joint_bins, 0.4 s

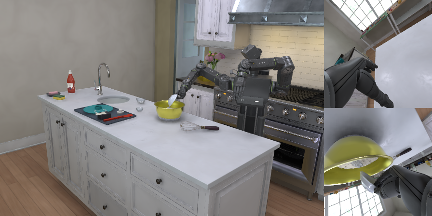R joints 69 130 -84 130 11 2 -41, 381 -522 174, 87 -48 8, 43 68 -59, 0, tips 10 37 103, 17 47 104, 4 50 104, -8 36 47, -18 35 43. L joints 134 6 -116 76 104 -68 65, 571 -34 275, 0 0 -100, -100 0 0, 81, tips 13 10 103, 18 -89 104, 3 -90 105, -11 -90 102, -24 -88 86. Torso joints 701. Base. Camera 2339 239 711, -87 -39 -29, -41 91 2

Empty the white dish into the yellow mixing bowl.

128 128 128 128 128 128 128 0 128 128 128 128 127 127 128 128 128 128 128 128 128 128 128 128 128 128 128 128 128 128 255 128 128 128 128 128 128 128 128 128 128 128 128 128 128 128 128 128 128 128
